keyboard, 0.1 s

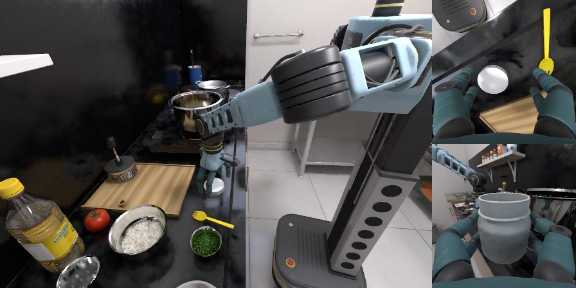R 109 327 809, -72 0 -69, -69 0 72, 71, tips 19 -43 130, 19 45 132, -19 45 131, -19 -43 131. L -26 468 498, 0 100 0, -57 0 -82, 94, tips 19 55 131, 19 -55 132, -19 -55 131, -19 55 132. Base. Camera 535, -3 54 84, 100 5 0

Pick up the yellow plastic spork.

R> x14 L> d4 r3 s19 q2 x18 thumb 0 -3 -1 index 0 3 0 middle 0 3 0 ring 0 -4 0
